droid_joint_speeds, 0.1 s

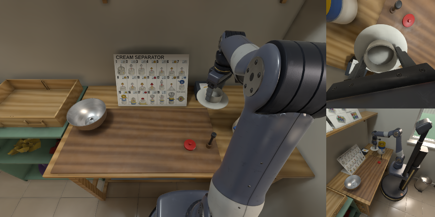R joints 9 25 76 1 79 -52, 508 -67 237, 0 1 -100, -68 74 1, 74. Torso joints 436. Base. Head 0 48. Camera 20 154 680, 67 0 -74, 0 -100 0

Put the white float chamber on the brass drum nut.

[0.48, -0.04, -0.19, 0.00, 0.23, -0.48, 0.39, 0.000, 0.000, 0.000, 0.00, 0.00, 0.00]
